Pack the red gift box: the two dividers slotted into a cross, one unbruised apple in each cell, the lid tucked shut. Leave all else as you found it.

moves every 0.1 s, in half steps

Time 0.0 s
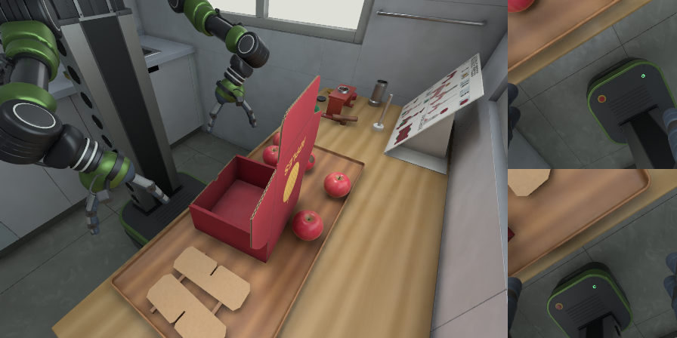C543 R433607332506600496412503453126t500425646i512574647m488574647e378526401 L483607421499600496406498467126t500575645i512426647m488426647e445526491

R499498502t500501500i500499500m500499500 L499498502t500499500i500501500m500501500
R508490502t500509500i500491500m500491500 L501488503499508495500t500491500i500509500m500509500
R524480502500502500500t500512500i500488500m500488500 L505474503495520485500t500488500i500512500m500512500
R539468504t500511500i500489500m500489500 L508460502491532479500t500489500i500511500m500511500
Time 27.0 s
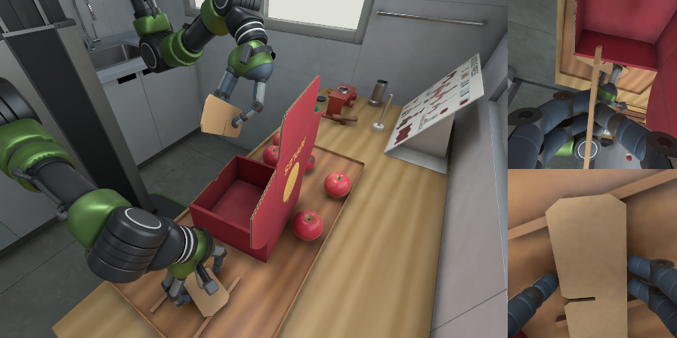C543 R473628304500600500425500434063t500460646i512539647m488539646e390552340 L490563357468580449590510458000t500508645i512493646m488494646e432556442

Rt500505500i500495500m500495500
hold
R496504502t500505500i500495500m500495500
Rt500501500i500495500m500495500
Ri500499500m500500501
Rt500508499i500495500m500495500
Rt500516497i500489499m500489499
Rt500522495i500484497m500484497
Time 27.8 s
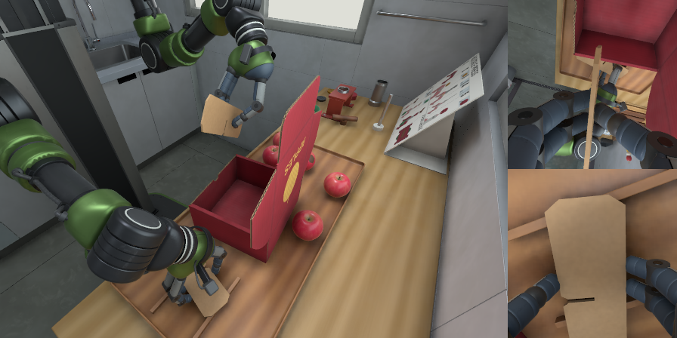C543 R473628303500600499425500434056t500464645i512536647m488536647e390552340 L490563357468580449590510458000t500508645i512493646m488494646e432556441

Rt500520495
Ri500482497m500482497
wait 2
R497476505 L499498502500502500500
R498448508505498496500
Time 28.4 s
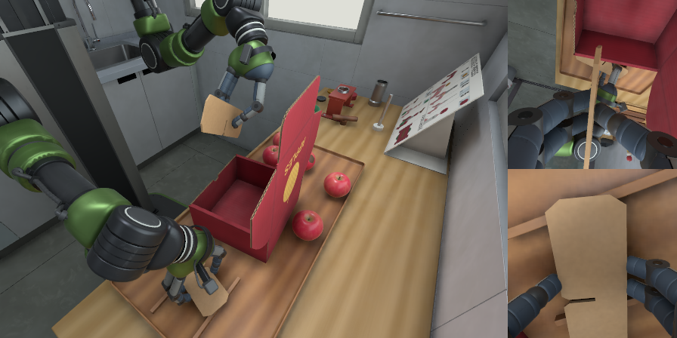C543 R473627304500600499425499434054t500465645i512536647m488536646e390552340 L490563357468580449590510458000t500508645i512493646m488494646e432556441

R504416516513494489500 L499496502501504498500
R505402526522490483500 L499496502501504498500
R509398536529488478500 L499494502499506497500
R511402541533486475500
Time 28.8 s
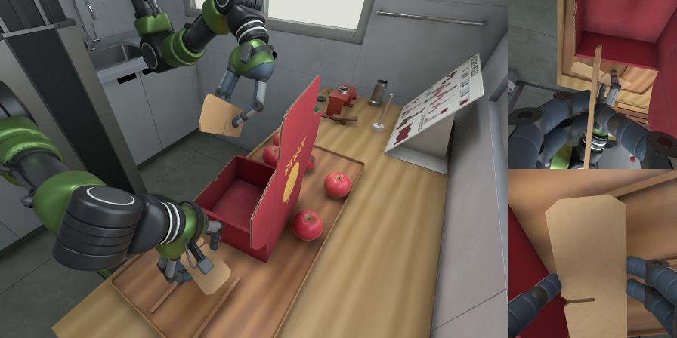C543 R474610309510599513429516431054t500465645i512536647m488536647e387553341 L490563357467580450589509455000t500508645i512493646m488494646e433556441

R513408542535484472500 L501496503501504498500
R512416544537484473500 L501496503501504498500
R513426545537482473500 L501496503501504498500
R513434545537482473500 L499496502500504500500
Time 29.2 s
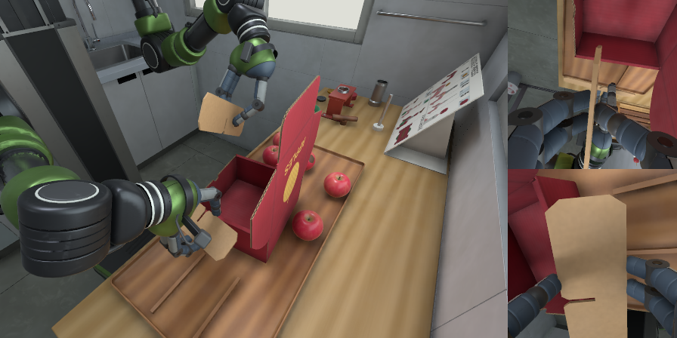C543 R477595317523591535441542431054t500465645i512536647m488536647e386553340 L490562357466581452588509453000t500508645i512493646m488494646e434556441

R513444545536484470500 L499496502500504500500
R513452545538484471500 L499496502500506500500
R513462545537484473500 L499496502499506497500
R513470545537484473500 L501496503
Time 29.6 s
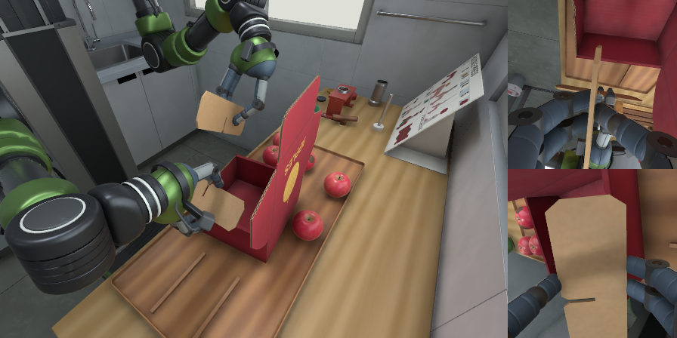C543 R480587325533576556457565437054t500465645i512536647m488536647e387553338 L490562357465581453586508450000t500508645i512493646m488494646e435555440

R514478543535484472500 L501498503501504498500
R513484542534484473500 L500500500501504498500
R510490531523490481500 L491520488
L483542474
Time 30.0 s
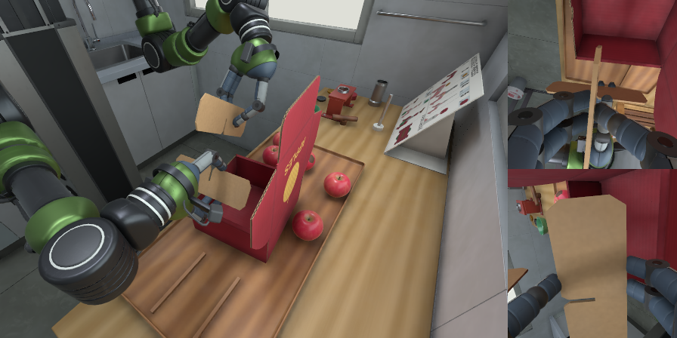C543 R482584331538559571472580448054t500465645i512536647m488536647e390551336 L490564356465581454586508449000t500508645i512493646m488494646e435555440

L476560465
L477560464
L485542475
L493522489
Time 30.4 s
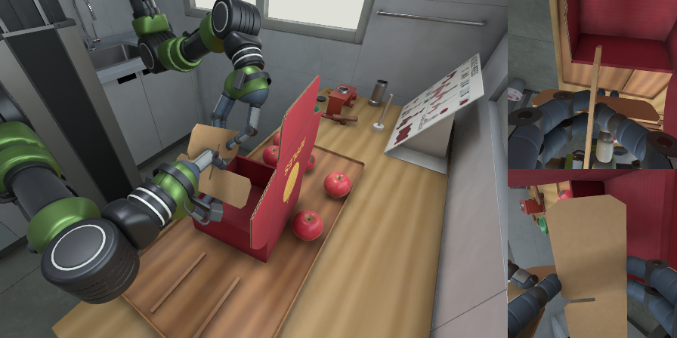C543 R482584332538559571473581448054t500465645i512536647m488536647e390551337 L487573350465582454585508449000t500508645i512493646m488494646e432556440

hold
hold
hold
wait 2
L497504498
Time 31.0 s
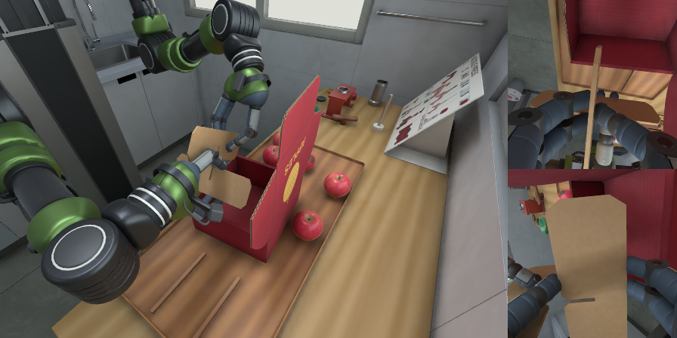C543 R482584332538559571472581448054t500465645i512536647m488536647e390551337 L487573350465582454586508449000t500508645i512493646m488494646e431556440

L494512494
L492518493497502501500
L492520493
L490524489
